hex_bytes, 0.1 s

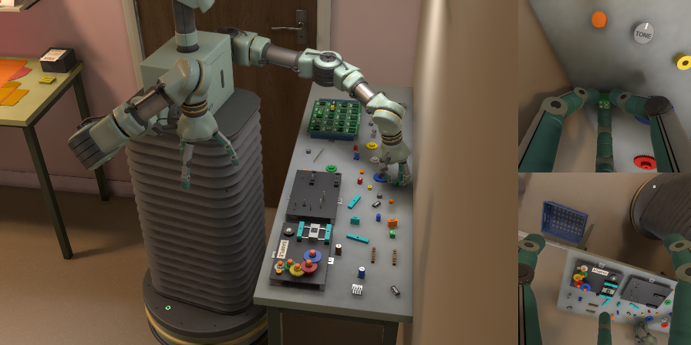R -176 844 1202, 0 100 0, 38 0 92, 142, tips 0 -82 147, 71 41 147, -71 41 147. L 382 1142 1502, 20 98 -4, -98 20 -2, 13, tips 0 15 147, 13 -7 147, -12 -7 146. Base. Camera 1164, -3 59 81, 100 4 0

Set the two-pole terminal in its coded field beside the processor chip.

8008008008008008000008008008008008008008008008008037EE7B1800800800FF6800800800800800800800800800800800800
